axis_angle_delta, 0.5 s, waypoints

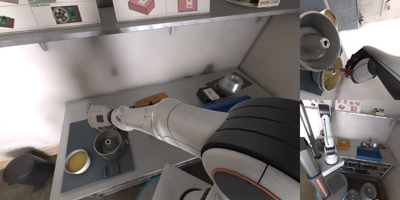R 238 601 1041, 53 47 -71, -63 78 4, 7, tips 20 53 176, 34 80 177, 10 81 180, -14 62 79, -31 60 72. Base. Head 26 50. Camera 9 192 1645, 58 28 -77, 44 -90 0

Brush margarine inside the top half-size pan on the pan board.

position: 0.2 3.3 -0.7; rotation: 0.92 -0.24 0.30 0.3; gripper: 0.0; thumb: 0.4 2.5 -0.9; index: -0.3 -1.1 -0.4; middle: -0.2 -1.3 -0.6; ring: 0.0 0.0 0.0; little: 0.1 -0.1 0.1
base: 0.0 0.0 0.0
